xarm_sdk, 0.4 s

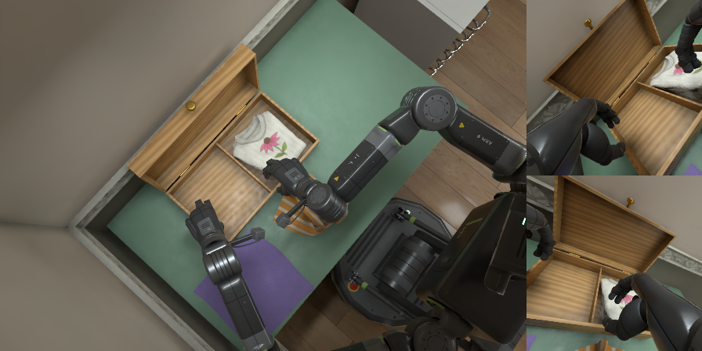R 545 138 931, 15 16 -98, 94 -33 9, 31, tips 15 24 124, 24 70 125, 7 70 125, -10 41 66, -21 39 59. L 617 316 930, 8 -3 -100, -92 38 -8, 32, tips 15 -23 124, 24 -71 125, 6 -70 125, -10 -40 66, -22 -39 60. Base. Camera 469 290 2115, 9 -12 -99, -79 -62 0
right.set_servo_cartesian([545.1, 138.2, 931.1, 175.0, -11.8, 71.4])
right.set_gripper_position(279)
right.move_thumb(14.6, 23.8, 124.3)
right.move_index(23.8, 70.0, 125.4)
right.move_middle(6.5, 70.5, 125.2)
right.move_ring(-10.2, 40.6, 65.6)
right.move_little(-21.5, 38.9, 59.4)
left.set_servo_cartesian([617.0, 315.6, 929.7, -175.2, -0.1, -112.5])
left.set_gripper_position(286)
left.move_thumb(14.7, -23.1, 124.2)
left.move_index(23.5, -70.5, 125.4)
left.move_middle(6.5, -70.3, 125.1)
left.move_ring(-10.2, -40.4, 65.8)
left.move_little(-21.5, -39.3, 59.8)
base.move(0.0, 0.0, 0.0)

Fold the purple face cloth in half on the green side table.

right.set_servo_cartesian([541.7, 137.6, 933.4, 174.8, -11.8, 71.4])
right.set_gripper_position(280)
right.move_thumb(14.8, 24.4, 124.3)
right.move_index(23.7, 70.1, 125.3)
right.move_ring(-10.2, 40.5, 65.5)
right.move_little(-20.8, 39.1, 59.1)
left.set_servo_cartesian([613.8, 315.2, 932.1, -175.2, -0.1, -112.5])
left.move_thumb(14.9, -23.0, 124.1)
left.move_ring(-10.4, -41.0, 64.9)
left.move_little(-21.2, -39.3, 59.9)
base.move(-47.9, -29.2, 11.2)
